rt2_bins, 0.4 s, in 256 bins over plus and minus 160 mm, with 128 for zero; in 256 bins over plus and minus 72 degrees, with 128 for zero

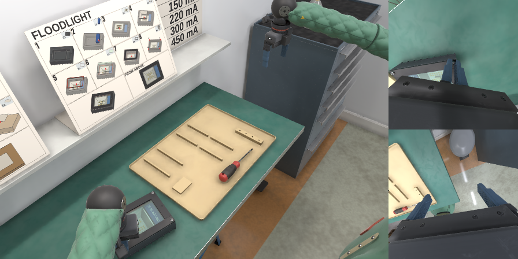R 759 -409 235, 0 0 -100, 0 -100 0, 110. L 586 451 60, -1 0 -100, 52 86 0, 7. Camera 150 557 863, 56 -48 -68, -67 -75 -2

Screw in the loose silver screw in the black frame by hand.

0 117 154 113 128 128 115 102 128 128 135 128 128 129 213
